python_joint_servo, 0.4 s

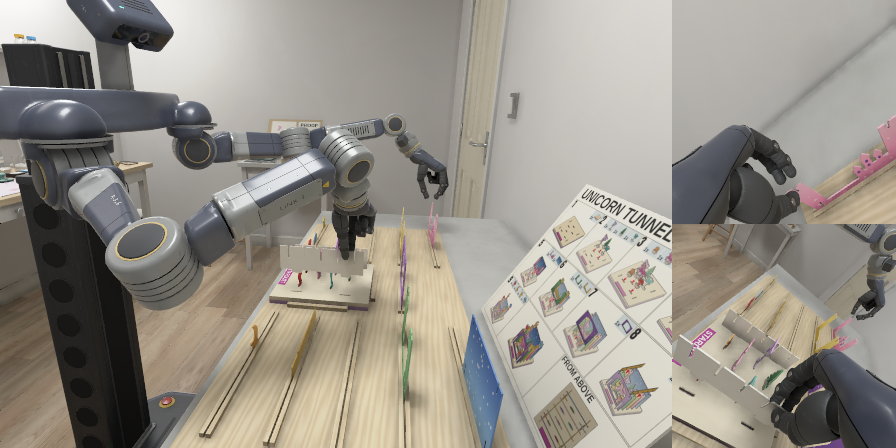R joints 32 78 -63 73 100 -85 -49, 528 -78 917, 0 6 -100, 3 100 6, 0, tips 15 40 124, 24 53 125, 6 52 125, -10 42 56, -22 41 51. L joints 35 91 -70 29 81 -61 -12, 736 401 934, 6 -1 -100, -100 5 -6, 13, tips 15 -33 124, 23 -61 125, 7 -61 125, -10 -40 66, -21 -39 60. Torso joints 454. Base. Camera 606 -808 1197, -13 95 -29, 99 14 1
right.servo_j([0.552, 1.354, -1.096, 1.283, 1.753, -1.486, -0.847])
right.gripper.move(0.000)
right.move_thumb(0.015, 0.040, 0.124)
right.move_index(0.024, 0.053, 0.125)
right.move_middle(0.006, 0.052, 0.125)
right.move_ring(-0.010, 0.042, 0.056)
right.move_little(-0.022, 0.041, 0.051)
left.servo_j([0.616, 1.594, -1.217, 0.498, 1.412, -1.066, -0.214])
left.gripper.move(0.013)
left.move_thumb(0.015, -0.033, 0.124)
left.move_index(0.023, -0.061, 0.125)
left.move_middle(0.007, -0.061, 0.125)
left.move_ring(-0.010, -0.040, 0.066)
left.move_little(-0.021, -0.039, 0.060)
torso.move(0.454)
base.move(0.000, 0.000, 0.000)

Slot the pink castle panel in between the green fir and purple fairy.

right.servo_j([0.544, 1.343, -1.100, 1.272, 1.752, -1.490, -0.875])
right.move_thumb(0.014, 0.051, 0.120)
right.move_index(0.023, 0.049, 0.123)
right.move_middle(0.005, 0.046, 0.122)
right.move_ring(-0.010, 0.043, 0.056)
left.servo_j([0.594, 1.593, -1.213, 0.453, 1.385, -1.048, -0.201])
left.move_ring(-0.010, -0.040, 0.065)
